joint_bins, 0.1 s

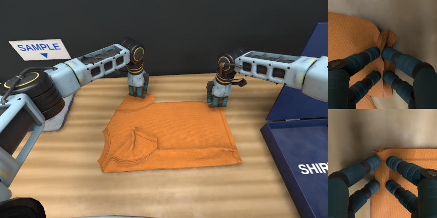R joints 91 24 -116 67 -79 67 31, 566 -164 816, 0 0 -100, -99 -17 0, 6, tips 19 -10 131, 19 13 131, -19 12 131, -19 -11 131. L joints 73 23 -83 59 76 -82 -154, 584 160 817, 0 0 -100, 98 -18 0, 1, tips 19 6 131, 19 -11 131, -19 -9 131, -19 9 131. Torso joints 669. Base. Head 6 54. Camera 126 7 1359, 58 6 -81, 10 -100 0

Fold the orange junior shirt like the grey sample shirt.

128 129 128 129 128 128 129 1 128 130 128 128 128 128 128 127 128 128 130 128 127 129 128 130 128 128 129 0 128 127 128 128 130 128 128 129 128 128 126 128 128 128 128 128 128 128
